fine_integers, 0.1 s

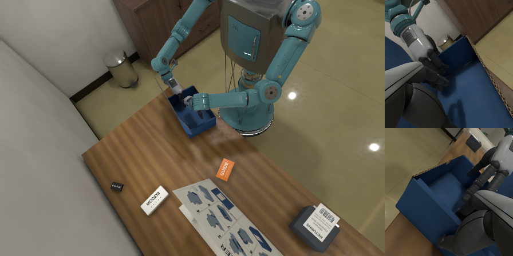R 514 -106 39, 0 0 -100, 15 99 0, 3, tips 14 37 125, 17 55 121, 4 54 119. L 528 34 69, 0 0 -100, -3 100 0, 96, tips 15 12 123, 21 -104 125, 4 -106 126. Base. Camera 821 547 960, -21 -43 -88, -74 66 -14
51402,-10566,3947,2430,31308,-60,282,1370,3665,12456,1692,5474,12101,359,5419,11872,52822,3389,6886,438,-31375,17,9600,1521,1249,12293,2143,-10436,12470,398,-10575,12576,0,0,0

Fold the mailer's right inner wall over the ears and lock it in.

54072,-10290,3947,925,31387,-59,0,1923,7233,10619,2022,3829,11284,478,4449,11296,53551,3733,7086,575,-31372,18,9600,1465,1157,12360,2143,-10624,12466,383,-10539,12575,-12,1,0
